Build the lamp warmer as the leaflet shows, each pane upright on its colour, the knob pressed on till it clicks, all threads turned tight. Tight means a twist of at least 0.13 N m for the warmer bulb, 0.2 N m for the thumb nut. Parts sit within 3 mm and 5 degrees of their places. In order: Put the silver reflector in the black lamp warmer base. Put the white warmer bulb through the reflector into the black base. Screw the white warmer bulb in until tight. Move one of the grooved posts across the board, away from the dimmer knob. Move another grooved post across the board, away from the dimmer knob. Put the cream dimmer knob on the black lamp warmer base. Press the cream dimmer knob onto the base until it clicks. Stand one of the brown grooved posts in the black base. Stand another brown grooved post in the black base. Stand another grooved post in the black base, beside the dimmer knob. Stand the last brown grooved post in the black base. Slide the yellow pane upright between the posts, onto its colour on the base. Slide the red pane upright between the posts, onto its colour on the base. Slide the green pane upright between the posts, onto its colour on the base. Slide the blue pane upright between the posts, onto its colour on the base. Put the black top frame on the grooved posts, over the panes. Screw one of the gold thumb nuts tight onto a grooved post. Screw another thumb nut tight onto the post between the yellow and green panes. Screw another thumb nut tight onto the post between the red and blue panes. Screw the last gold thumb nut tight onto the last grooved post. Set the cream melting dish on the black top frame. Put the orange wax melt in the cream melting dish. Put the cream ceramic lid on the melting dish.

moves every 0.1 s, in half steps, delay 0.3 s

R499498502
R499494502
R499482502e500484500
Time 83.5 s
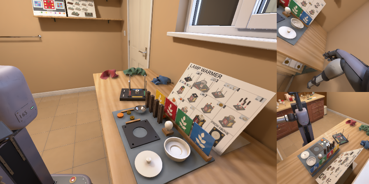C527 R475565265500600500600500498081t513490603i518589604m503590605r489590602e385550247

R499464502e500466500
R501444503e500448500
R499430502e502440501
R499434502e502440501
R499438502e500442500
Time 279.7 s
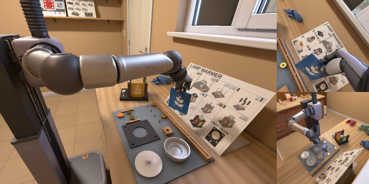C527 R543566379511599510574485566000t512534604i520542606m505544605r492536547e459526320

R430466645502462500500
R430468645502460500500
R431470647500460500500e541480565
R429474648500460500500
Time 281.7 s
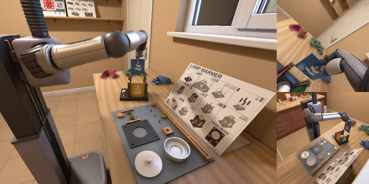C527 R501557468500599515500485599000t512534604i520542606m505544605r492536547e479518369

hold
R498500500502502500500
R496504500502506500500
R496508500500510500500
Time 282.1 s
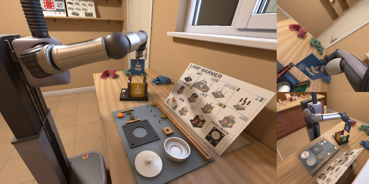C527 R501557468500599515500485599000t512534604i520542606m505544605r492536547e479519369

R496510500500512500500
R496512502500512500500
R496514502500510500500
R498516500
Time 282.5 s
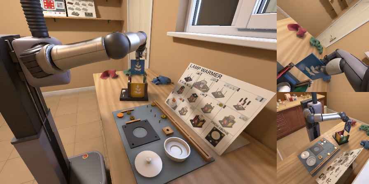C527 R501558468500599515504485599000t512534604i520542606m505544605r492536547e479519368

R498516500
hold
hold
hold
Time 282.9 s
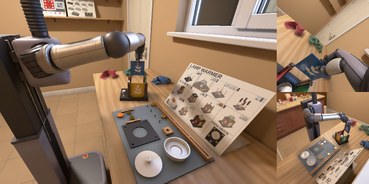C527 R501561468501599515509485598000t512534604i520542606m505544605r492536547e479518368

hold
hold
Rt507533480i494481490r500501499
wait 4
R496500502500502500500
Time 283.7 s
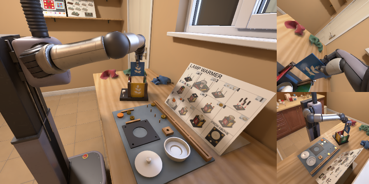C527 R501562468501599515509485598000t512534604i520542606m505544605r492537546e479519368

R496504502
R496508502
R496512500
R498514500
R498514500
hold
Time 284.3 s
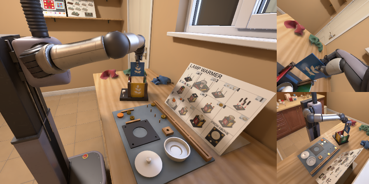C527 R501563468501599515510485598000t512534604i520542606m505544605r492537546e479519368

R498498502
R496498502
hold
hold
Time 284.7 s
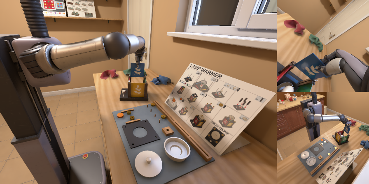C527 R501564468501599516510484598000t512534604i520542606m505544605r492537546e479519368

hold
hold
R496498500
R496496500
R496494500
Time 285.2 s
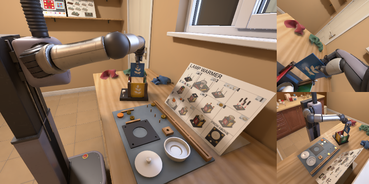C527 R501564468501599515510485598000t512534604i520542606m505544605r492537546e479519368

R498494502
R498494502
hold
hold
hold
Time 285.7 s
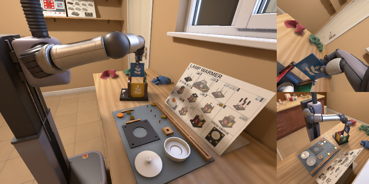C527 R500563468501599515510485598000t512534604i520542606m505544605r492537546e479519368

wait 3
R500500500500502500500
R500502500
R500508500
R498510500
R498510500
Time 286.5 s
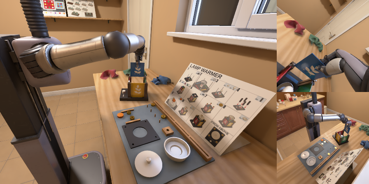C527 R501563468501599515510485598000t512534604i520542606m505544605r492537546e479519368

hold
hold
hold
R498510500
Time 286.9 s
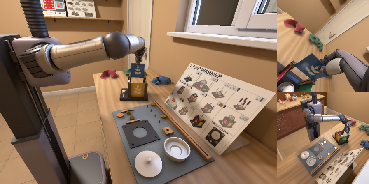C527 R501565468501599515511485598000t512534604i520542606m505544605r492537546e479519368

R496520500500500498500
R496536500
R496548502
R496566500
R496576502
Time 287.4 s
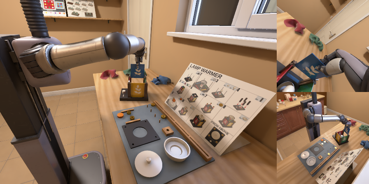C527 R501567468501599515510485598000t512534604i520542606m505544605r492537546e479520368

R498580500e506538506
R498576500e507540510
R498564500500500498500e504534506
R498552500
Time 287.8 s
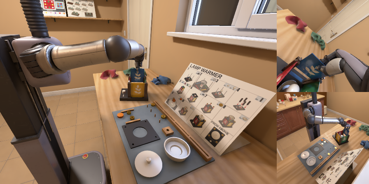C527 R501577468502599515510485598000t512534604i520542606m505544605r492537546e480524369

R498536500
R498522500
hold
R496504500
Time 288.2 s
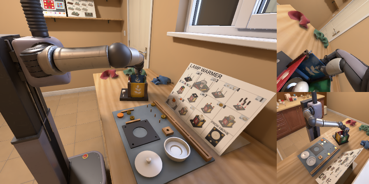C527 R501588468502599515510485598000t512534604i520542606m505544605r492537546e480529370

hold
hold
hold
R498500502t505526487i495485493m500489494
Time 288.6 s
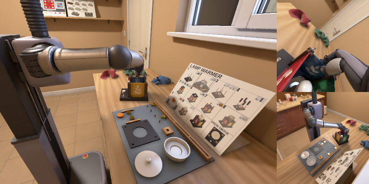C527 R501589468502599515510485598000t512534604i520542606m505544605r492537546e480529370

R498498502t502510497i498495498m500496498
Rt500499500i500501500m501501500
R498494500t500498500i500503500m501502500
R498480500t500497499i500504500m501503499
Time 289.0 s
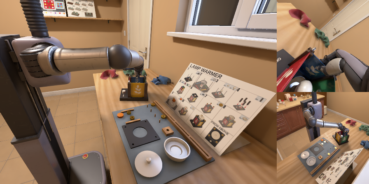C527 R501589468502599515510485598000t511533604i520542606m502544605r492537546e480529370

R498462500t500497500i500504500m500504500
R500432494500498500500t501494500i500509500m501507500r500499504
R503412480498496500500t501496501i500507500r500497505
R514420439498492500500t501497500m501503500r500498506e494480440
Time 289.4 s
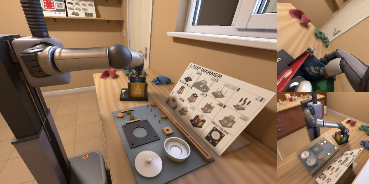C527 R501587468502599515510485598005t511530604i520547606m504548605r492537546e480528369

R522446394496488500500r500499505e489500407
R528482358494484502500e483526383
R528506341494482502500r500500502
R524524338492480501500
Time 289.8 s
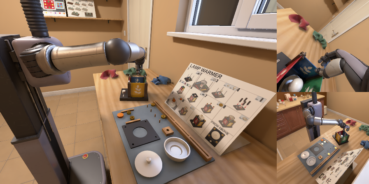C527 R503575461502599514507486599015t512526604i520553606m505553605r492534553e479524362

R520534340492480501500r500500501
R516540340492480501500
R512546341494482500500
R510548339494482500500e450530413
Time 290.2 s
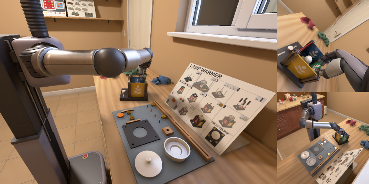C527 R507578435500599511497489599015t513525604i520553606m505553605r492534555e475529343

R506550339494482500500e446528422
R502550341492482501500e445524430
R498552342492482499500e445522438
R495552344494482498500
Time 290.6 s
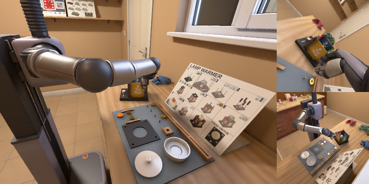C527 R509585409500600508487492599015t513525604i520553606m505553605r492534555e467534328

R492552342494482498500
R490552342494482498500
R487552347494484500500
R486550359494486500500
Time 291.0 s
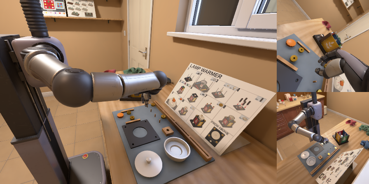C527 R509594383500600505477496597015t513525604i520553606m505553605r492534555e458537318

R485544377494488500500
R487534403496490498500
R491524428496492498500
R493514458
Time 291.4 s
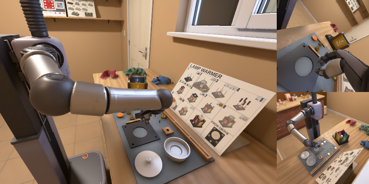C527 R507602360499600502469498595015t513525604i520553606m505553605r492534555e452538313

R497508480
hold
hold
hold
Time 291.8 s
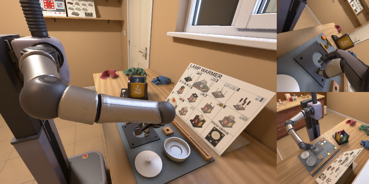C527 R506605350500600500466500594015t513525604i520553606m505553605r492534555e450538312

hold
hold
hold
R500496504
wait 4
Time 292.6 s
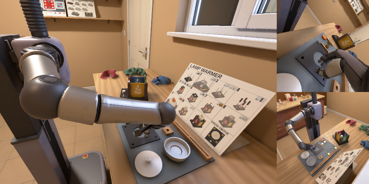C527 R506605350500600500466500594015t513525604i520553606m505553605r492534555e450538312

Rt500499500i500501500
Rt500492502i499510502m499495497
Rt500479502i498523501m499485481
Rt500470500i496529499m500485468
Rt500473497i493524496m501492467
Rm501497480
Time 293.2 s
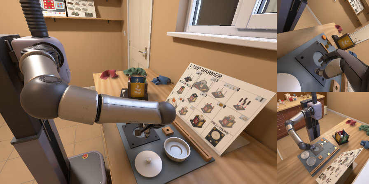C527 R506605350500600500466500594026t512517606i520565608m504545598r492534555e450538312

Ri497505498
Rm500500495
hold
hold
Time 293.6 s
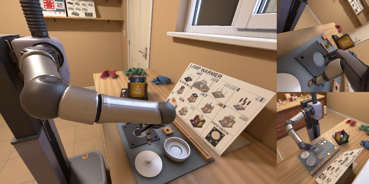C527 R506605350500600500466500594057t512491603i513586605m505536566r492534555e450538312

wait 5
R498504502t501507501i500493501
R498508502t501512497i500488494
R498510502t500515490i500488491
R500510502t500513487i500491487
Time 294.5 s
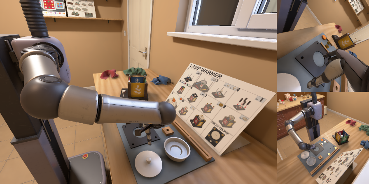C527 R506605350500600500466500594059t512490603i513587604m505537563r492534555e450538312

R500510502t500508494i500496496
R500510502t500510499i501490498m500500498r500500498
R500510502t500501497i500498496m500499500r500499500
R500514502t500506498i501494498m500500499r500500499
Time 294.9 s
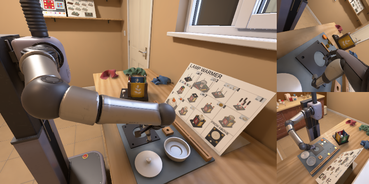C527 R506607350500600500466500594033t513508594i513571595m505537562r492534555e450538312

R500530502t501513495i502488496m500500498r500500498
R500546502t499497499i499503499m500500501r500500501
R500548502
R500540502
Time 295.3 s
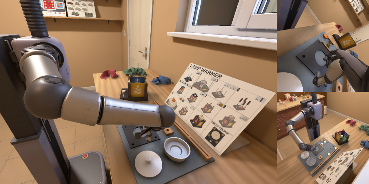C527 R507609350500600500466500594023t513514592i514564593m505536561r492534554e451539313

R498524502
Rt500499500
hold
hold
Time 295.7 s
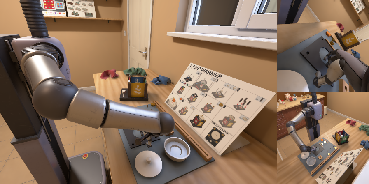C527 R507616350500600500466500594029t513511591i513568592m505536563r492533556e453541315

Rt501505500i501495500
hold
Rt501506500
Ri500495500
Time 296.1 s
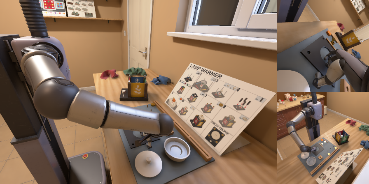C527 R507617350500600500466500594029t513511591i513568591m505536563r492533556e453541315

hold
Rt501503500i501496501
Rt500498500i500496501
Rt500501500i500497500
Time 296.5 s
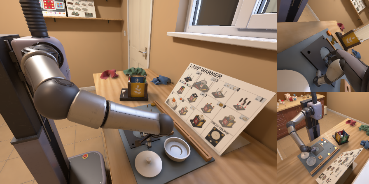C527 R507617350500600500466500594022t513515590i514562591m505536563r492533556e453541315

Rt500510498i501490497m500500498r500500498
Rt502519495i503484493m500500497
R500494500t502520494i503483492r500500497
R498474500t502520493i504480490m500500497
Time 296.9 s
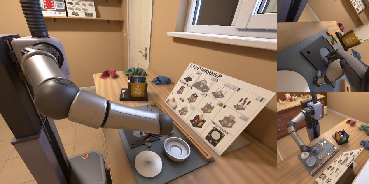C527 R507617351500600500466500594020t513515590i514559591m505536562r492533555e453541315

R500444506t503522492r500500498
R505410520m500500497r500500498
R512388549502504500500t502521492i504479488r500500498
R520382585502508502500
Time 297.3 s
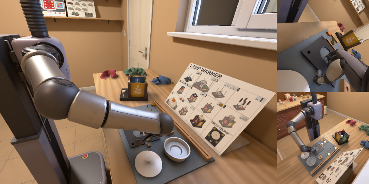C527 R507614350500600500466500594019t513516591i514560592m505536558r492533552e452540314

R525388619504512502500i503478487m500500497r500500498e526484522
R526400642504514502500e541488533
R523414655506518502500e547490541
R518424663506518502500t503520493m500501498r500501498
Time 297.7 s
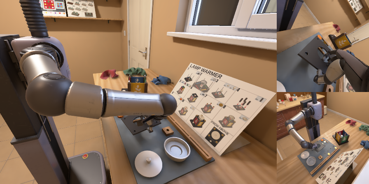C527 R510597361500600500469500595018t513518590i517560593m505536556r492533550e453536314

R508432668506518502500
R498438671506518502500
R486444671508520499500
R477452672508522499500i505478486r500501500e547484563
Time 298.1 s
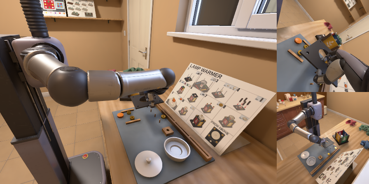C527 R513584386499600503478497598019t514517591i514560593m505537553r492534548e461534322

R464462671508522499500
R452470672508522499500
R445482658508520499500
R444496638508516499500
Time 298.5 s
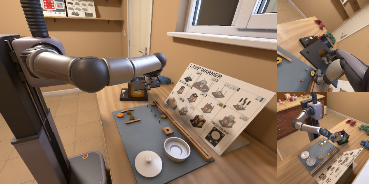C527 R511577414499600506489494599019t514517591i514560593m505537553r492535547e469531332

R451510604506512500500
R465522569504508500500e515500535
R479522538
R489516517
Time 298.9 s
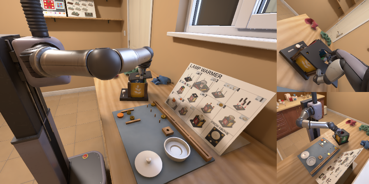C527 R503575437500600509499491600019t514517591i514560593m505537553r492535547e475527343

hold
hold
R496498502502500500500
hold
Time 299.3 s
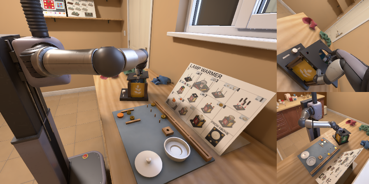C527 R501578442500600509501491600019t514517591i514560593m505537553r492535547e476527346

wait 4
R496498500
Rt500520492i505478485r500501499
hold
hold
Rt501520493r500497503
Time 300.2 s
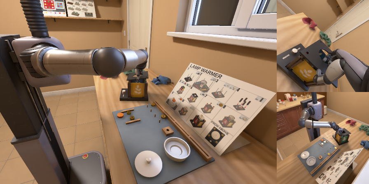C527 R501579442500600510501490599019t514517591i514560593m505537553r492536547e476528346

hold
Rr500497503
Rr500497503
Rr500497503
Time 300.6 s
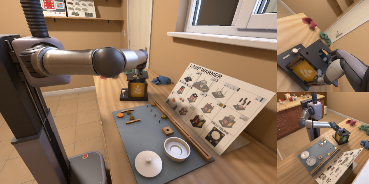C527 R501579442500600510501490599019t513517591i514560593m505537553r492534549e476528346

Rr500497503
hold
hold
hold
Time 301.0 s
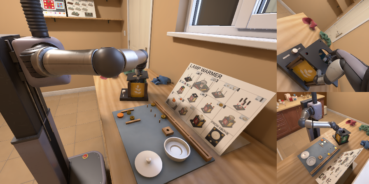C527 R501579442500600510501490599019t513517591i514560593m505537553r492529553e476528346

R498496502500500502500
R498498502500500506500
R498498502501500510500
R498500502501500514500
R498500502501498514500
R498500504501498514500
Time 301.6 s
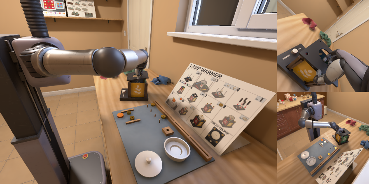C527 R501579442497599510501490600019t513517591i514560593m505537553r492529553e476528346

R498500504501498514500
R498500502501500512500
R498502502501500508500
R498506502500500506500
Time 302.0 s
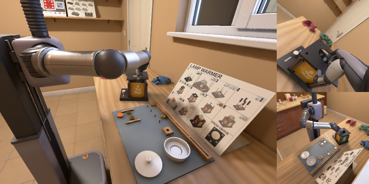C527 R500579442489599510501490600019t513517591i514560593m505537553r492529553e477530348

hold
R498502502
hold
hold
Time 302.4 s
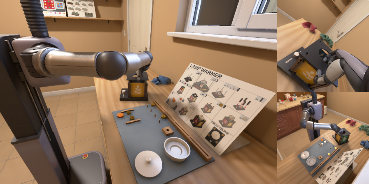C527 R500580442485598510502490600019t513517591i514560593m505537553r492529553e477531349

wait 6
R496498500
R496502500502498500500
R496506500
R496510502
R498510502
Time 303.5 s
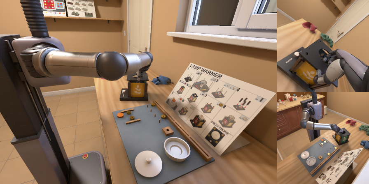C527 R500581442485598510502490600019t513517591i514560593m505537553r492529553e477531348

R498512502
R496512502
R496514500
R496514500
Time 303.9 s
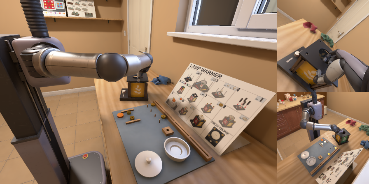C527 R501583442484598510501490599019t513516591i514560592m505537553r492529553e477532349

R496512502
R498496502
hold
hold
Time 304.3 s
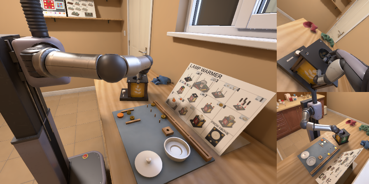C527 R500585442484598511501489599019t513517590i514559592m505537553r492529553e477533349

hold
R496496500
hold
Rt501513497i503485492r500499501
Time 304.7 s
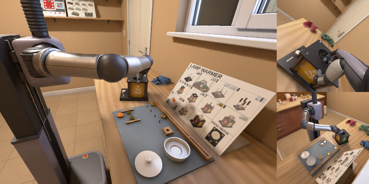C527 R501584442484598510501490599018t513517590i514559592m505537553r492529553e477533349

R496498502t500503500i501496499r500500501
R498500504t500499500i500501500r500500499
R498508504t499497500i499502500r500501499
R500514506t499496499i499504499
R500512506498500498500
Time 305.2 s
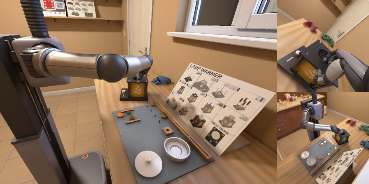C527 R500584442484598511501489599020t514517591i514560593m505537553r492529554e477533349

R500508504
R498502498t500499500
R497500492
R497498488
